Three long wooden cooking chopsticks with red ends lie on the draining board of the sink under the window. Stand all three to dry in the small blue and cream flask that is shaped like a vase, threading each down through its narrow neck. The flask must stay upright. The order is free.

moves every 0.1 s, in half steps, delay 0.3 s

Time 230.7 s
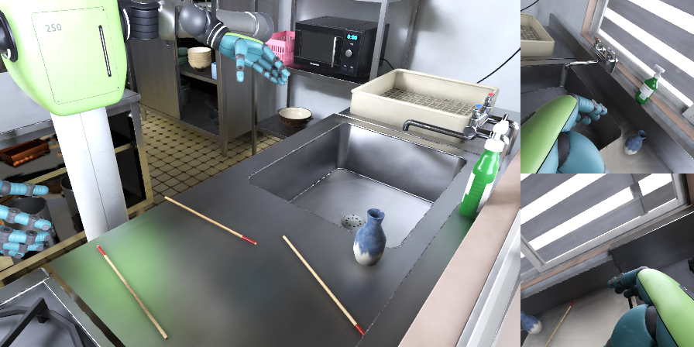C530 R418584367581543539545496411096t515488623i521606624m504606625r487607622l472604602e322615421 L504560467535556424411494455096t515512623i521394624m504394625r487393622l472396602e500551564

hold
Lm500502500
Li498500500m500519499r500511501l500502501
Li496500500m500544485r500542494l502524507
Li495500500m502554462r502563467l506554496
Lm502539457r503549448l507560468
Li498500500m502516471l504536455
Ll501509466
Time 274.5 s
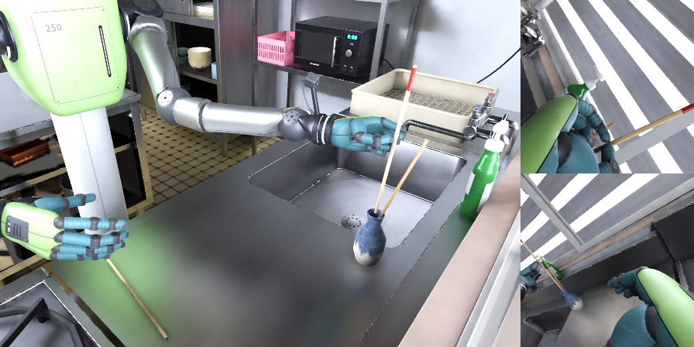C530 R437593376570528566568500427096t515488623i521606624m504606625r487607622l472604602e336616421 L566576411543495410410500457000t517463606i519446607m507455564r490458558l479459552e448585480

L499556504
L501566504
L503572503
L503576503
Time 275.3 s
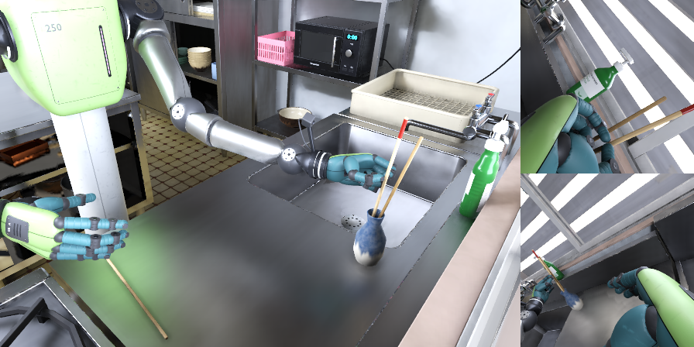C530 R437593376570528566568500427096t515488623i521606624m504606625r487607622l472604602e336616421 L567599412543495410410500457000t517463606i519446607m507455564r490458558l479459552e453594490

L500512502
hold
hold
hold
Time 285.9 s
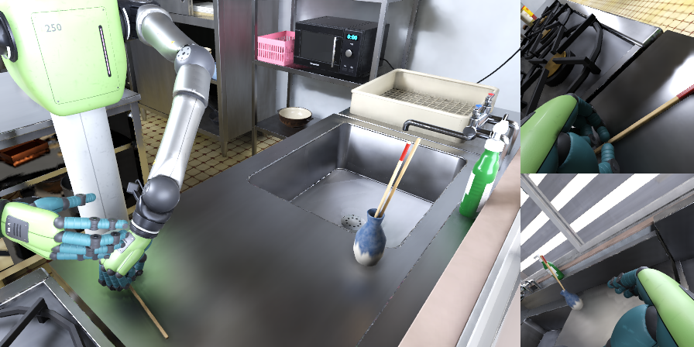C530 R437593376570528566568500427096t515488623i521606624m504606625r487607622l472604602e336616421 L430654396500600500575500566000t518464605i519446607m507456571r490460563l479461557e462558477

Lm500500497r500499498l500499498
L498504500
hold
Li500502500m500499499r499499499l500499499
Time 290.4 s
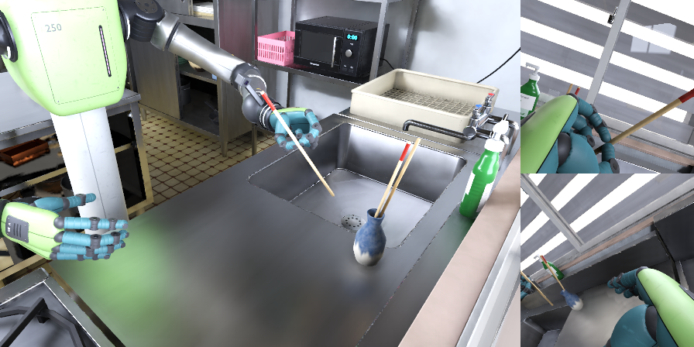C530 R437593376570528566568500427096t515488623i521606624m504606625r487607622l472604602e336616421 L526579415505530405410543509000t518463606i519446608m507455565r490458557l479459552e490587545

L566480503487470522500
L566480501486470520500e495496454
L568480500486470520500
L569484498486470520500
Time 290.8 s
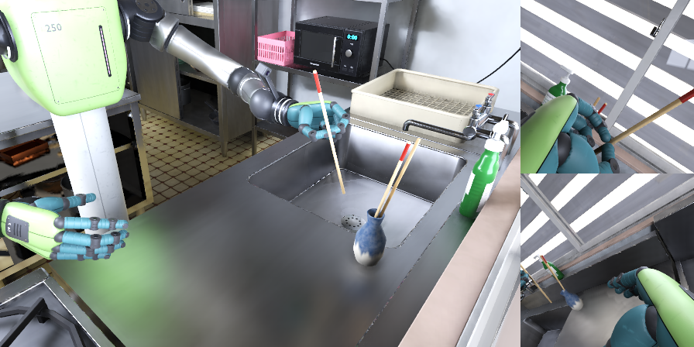C530 R437593376570528566568500427096t515488623i521606624m504606625r487607622l472604602e336616421 L541574417521521405405528485000t518463606i519446608m507455565r490458557l479459552e488588537

L570486493486470520500
L563490487486474520500
L555492481490478517500e492470434
L542496479493482512500e493470444
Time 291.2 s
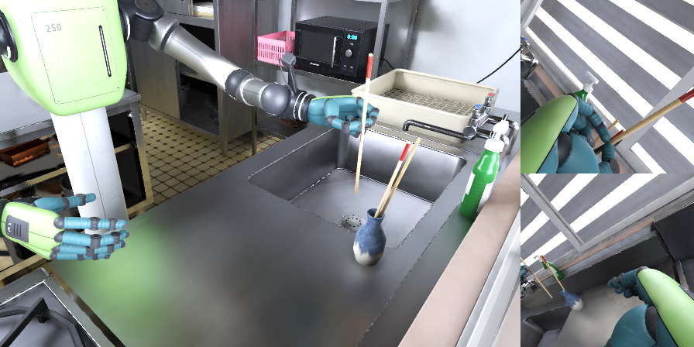C530 R437593376570528565568500427096t515488623i521606624m504606625r487607622l472604602e336616421 L557570417539516409408510462000t518463606i519446608m507455565r490458557l479459552e487586525

L526500481495488505500
L512502489499494502500
hold
hold
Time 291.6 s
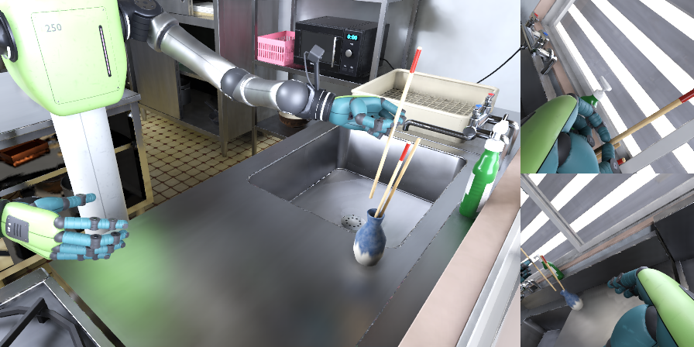C530 R437593376570528566568500427096t515488623i521606624m504606625r487607622l472604602e336616421 L568569414550514414414498450000t518463606i519446608m507455565r490458557l479459552e485581515

hold
L501512498
L501522496500500498500
L501526496
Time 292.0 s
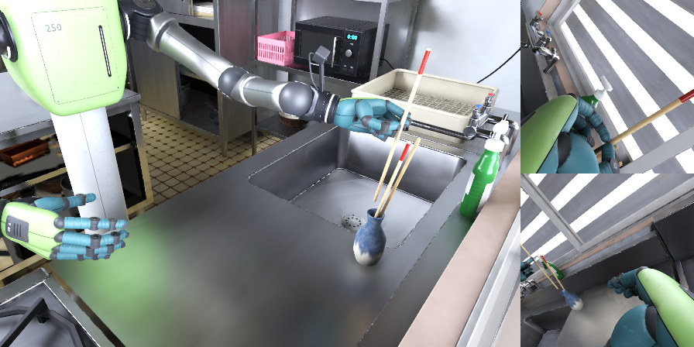C530 R437593376570528566568500427096t515488623i521606624m504606625r487607622l472604602e336616420 L569569413552514416415497447000t518463606i519446608m507455565r490458557l479459552e484580512

L501522496
L501514498
Lt501497499i501505497
hold
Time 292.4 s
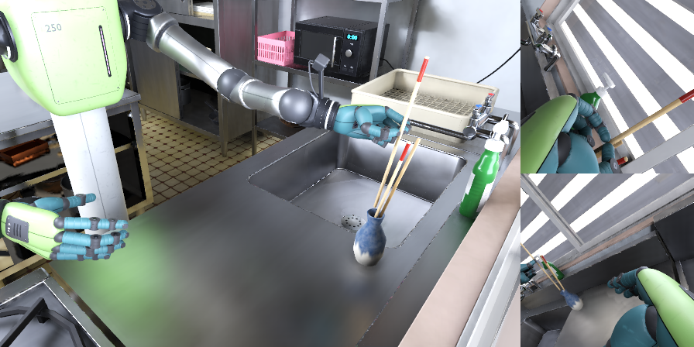C530 R437593376570528566568500427096t515488623i521606624m504606625r487607622l472604602e336616421 L570573412552513416415497447000t518463606i519446608m507455565r490458557l479459552e483581511

hold
L498508499501500498500
L496516499503500497500
L496524501
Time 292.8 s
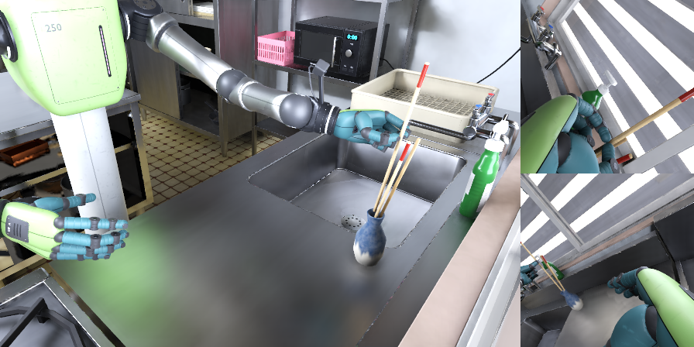C530 R437593376570528566568500427096t515488623i521606624m504606625r487607622l472604602e336616421 L570574412552513416415497447000t518463607i520447608m507455565r490458557l479459552e483582511

L499528504
L501538506
L502546508e484526502
L499560506e472538496
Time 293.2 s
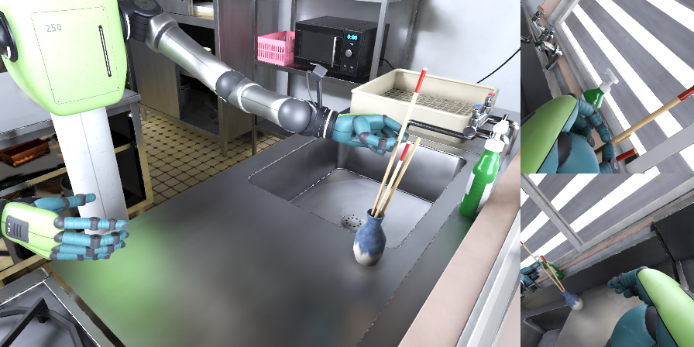C530 R437593376570528566568500427096t515488623i521606624m504606625r487607622l472604602e336616421 L569577412552514416415499447000t518464607i520447608m507455565r490458557l479459552e482583511

L498570507e472536494
L497576505
L497572505
L497558503i500501499
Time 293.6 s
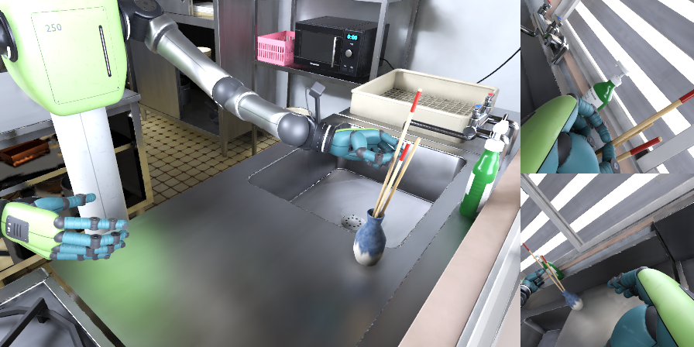C530 R437593376570528566568500427096t515488623i521606624m504606625r487607622l472604602e336616421 L569587413552514416415499448000t518464607i520447607m507455565r490458557l479459552e479588511

L497544505
L499528504t500495497
L499518502
L500508500
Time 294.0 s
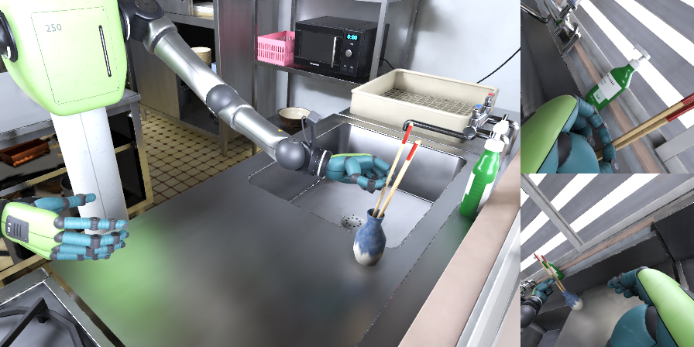C530 R437593376570528566568500427096t515488623i521606624m504606625r487607622l472604602e336616421 L568604414552514416415499447000t518464608i520449606m507455565r490458557l479459552e475593510

hold
L500500500i500501501
hold
Lt501496498
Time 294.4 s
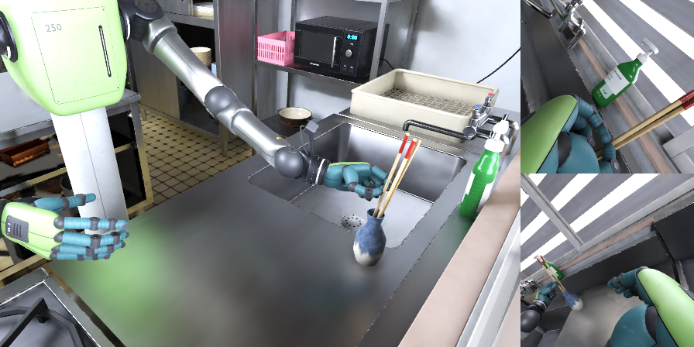C530 R437593376570528566568500427096t515488623i521606624m504606625r487607622l472604602e336616421 L568607415552514416415499447000t518464607i520449605m507455565r490458557l479459552e474593509

Lt500499499i500501499
Lt500501500i500500499
Li500499499
Lt500502500i500497500
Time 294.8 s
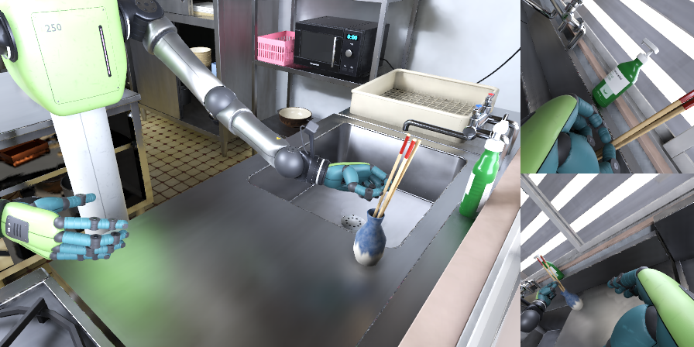C530 R437593376570528566568500427096t515488623i521606624m504606625r487607622l472604602e336616421 L568607415552514416415499447000t518464608i520448607m507455565r490458557l479459552e474593509

Lt500506499i499492501m500501503r500501502l500501502
Lt499510499i498486501m500501506r500501504l500502503
Lt499513500i498483501m500500506l501502503
Lt499509501i498488501m500500505l501502503
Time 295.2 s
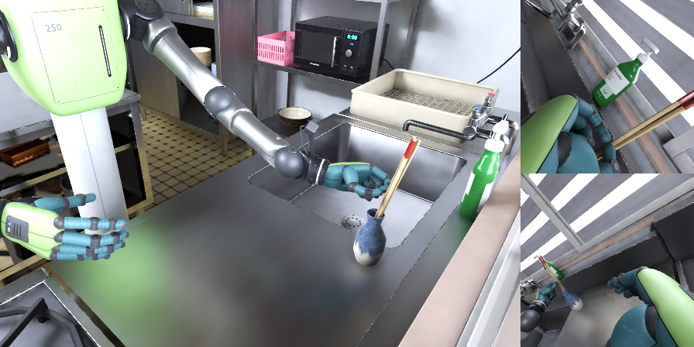C530 R437593376570528566568500427096t515488623i521606624m504606625r487607622l472604602e336616421 L568607415552514416415499447000t518465607i520446606m507455565r490458557l478459552e474593509

Lt499504500m499500503r500500502l501501503
Lm499500502r500500502l500500502
Lr500500502l500500502
Lm500500501r500500502
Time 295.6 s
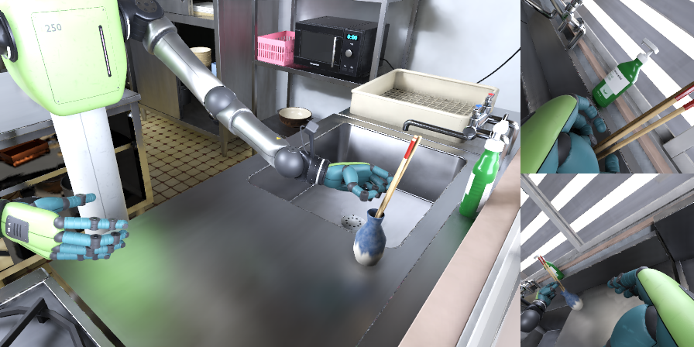C530 R437593376570528566568500427096t515488623i521606624m504606625r487607622l472604602e336616421 L568607415552514416415499447021t517478607i517429607m507456572r490459561l479461556e474593509

Lr500500502
Ll500499501
L496500507r500501501
L491500514r500501501
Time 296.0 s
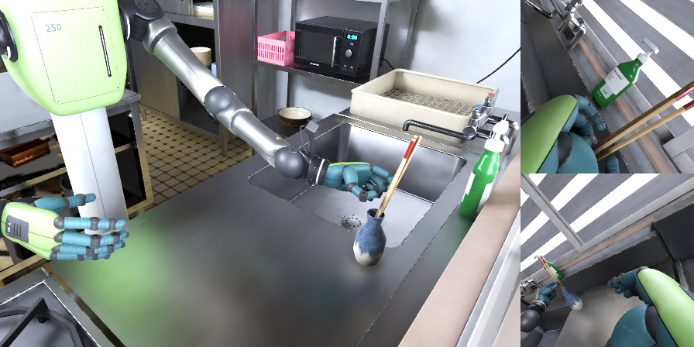C530 R437593376570528566568500427096t515488623i521606624m504606625r487607622l472604602e336616421 L568607415552514416415499447022t517478607i517428607m506456574r490459564l479462559e474593509

L480500529e489538540
L471498542500502500500e475556551
L461496559e461568561
L451490569e462566573
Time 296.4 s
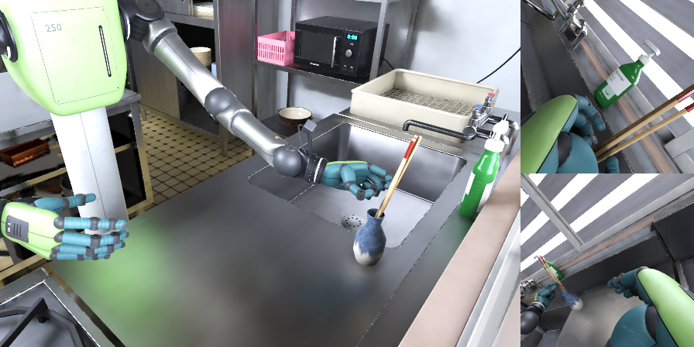C530 R437593376570528566568500427096t515488623i521606624m504606625r487607622l472604602e336616421 L567607417552514416415499447022t517478607i517428607m506456574r490460566l478461560e474595511

L446484573e472552581
L445480569e479538577
L446480558e481528566
L454480546498500500500e484520553
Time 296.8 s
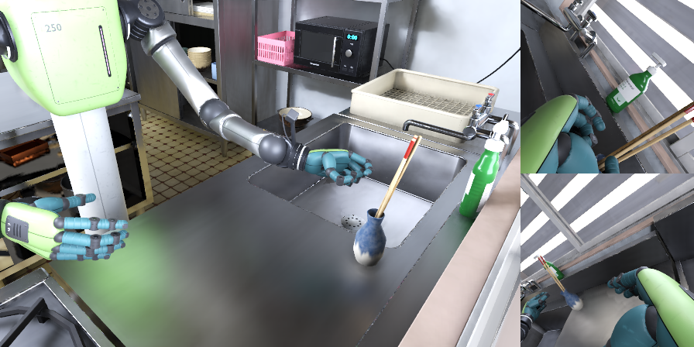C530 R437593376570528566568500427096t515488623i521606624m504606625r487607622l472604602e336616420 L557605430551515415415499448022t517478607i517428607m506456574r490460566l478461560e467609525

L464484531e490512537
L478488520
L488494509
hold
